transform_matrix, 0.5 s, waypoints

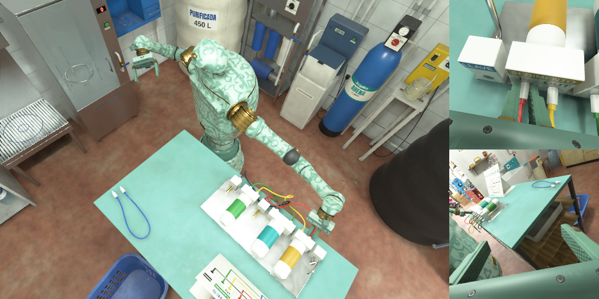R 331 -286 217, 33 89 -31, 86 -41 -29, 110. L 88 822 40, 61 29 -74, 24 -95 -18, 14. Base. Camera 636 741 1186, -36 -38 -85, -82 56 9
right matrix: 0.389 0.862 0.326 0.331 0.169 -0.414 0.894 -0.286 0.906 -0.293 -0.306 0.217; gripper: 0.110
left matrix: 0.757 0.239 0.608 0.088 0.066 -0.954 0.292 0.822 0.650 -0.181 -0.738 0.040; gripper: 0.014
base: 0.000 0.000 0.000

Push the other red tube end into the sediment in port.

right matrix: 0.389 0.862 0.326 0.331 0.168 -0.414 0.894 -0.286 0.906 -0.293 -0.306 0.217
left matrix: 0.757 0.239 0.608 0.087 0.066 -0.954 0.294 0.821 0.651 -0.182 -0.737 0.040; gripper: 0.029
